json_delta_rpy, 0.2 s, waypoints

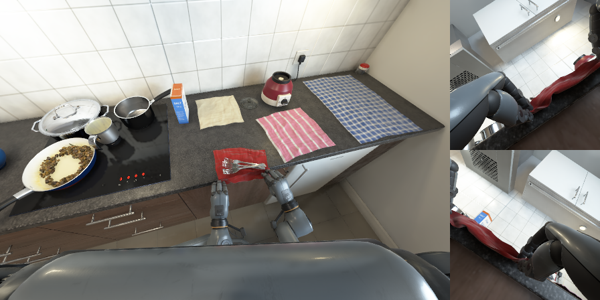R 409 -190 901, 84 34 -43, 40 15 90, 0, tips 17 40 122, 24 53 125, 6 54 124, -13 48 121. L 374 2 898, 91 3 -42, -42 -1 -91, 0, tips 16 -37 125, 24 -51 125, 6 -50 125, -13 -47 121. Base. Head -2 55. Camera 122 -2 1520, 57 -2 -82, -3 -100 0

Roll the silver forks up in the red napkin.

{"right": {"position": {"x": 3.2, "y": 0.0, "z": -6.6}, "rotation": {"roll": 0.9, "pitch": -2.0, "yaw": 0.0}, "thumb": {"thumb_x": 2.0, "thumb_y": 12.9, "thumb_z": -5.0}, "index": {"index_x": -1.0, "index_y": -8.6, "index_z": -3.3}, "middle": {"middle_x": 0.0, "middle_y": -3.3, "middle_z": -1.3}, "ring": {"ring_x": -0.2, "ring_y": 0.7, "ring_z": 0.0}}, "left": {"position": {"x": 2.3, "y": 0.9, "z": -6.6}, "rotation": {"roll": -0.1, "pitch": -2.0, "yaw": 0.0}, "thumb": {"thumb_x": 2.6, "thumb_y": -21.2, "thumb_z": -7.8}, "index": {"index_x": -0.9, "index_y": 11.9, "index_z": -4.7}, "middle": {"middle_x": 0.0, "middle_y": 5.4, "middle_z": -2.4}, "ring": {"ring_x": -0.5, "ring_y": -0.4, "ring_z": -0.3}}, "base": {"forward": -0.1, "left": 0.0, "turn_left": 0.0}}
